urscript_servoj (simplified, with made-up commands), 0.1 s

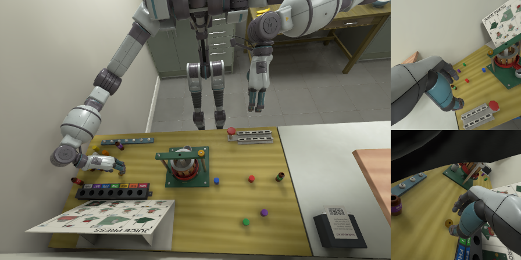R joints 55 43 -32 52 88 -94 -94, 711 -481 65, 0 0 -100, 1 100 0, 41, tips 21 27 153, 34 89 154, 9 88 155. L joints 114 64 -103 133 62 -74 74, 548 206 351, 1 0 -100, -100 1 -1, 59, tips 21 -18 153, 34 -98 155, 9 -98 155. Torso joints 570. Base. Camera 1045 54 899, -55 -12 -82, -2 99 -13
right: servoj([0.9612, 0.7441, -0.5666, 0.9057, 1.5371, -1.6417, -1.6398])
right: rq_move(168)
right: set_thumb([0.021, 0.027, 0.153])
right: set_index([0.034, 0.089, 0.154])
right: set_middle([0.009, 0.088, 0.155])
left: servoj([1.9935, 1.1135, -1.7936, 2.3243, 1.0857, -1.2964, 1.2845])
left: rq_move(128)
left: set_thumb([0.021, -0.018, 0.153])
left: set_index([0.034, -0.098, 0.155])
left: set_middle([0.009, -0.098, 0.155])
set_torso([0.570])
set_base([0.000, 0.000, 0.0000])

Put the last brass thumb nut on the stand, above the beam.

right: servoj([0.9468, 0.7455, -0.5599, 0.9075, 1.5362, -1.6203, -1.6267])
right: set_thumb([0.021, 0.028, 0.153])
right: set_index([0.033, 0.089, 0.155])
right: set_middle([0.009, 0.089, 0.155])
left: set_middle([0.009, -0.097, 0.155])
set_base([0.000, 0.000, 0.0002])
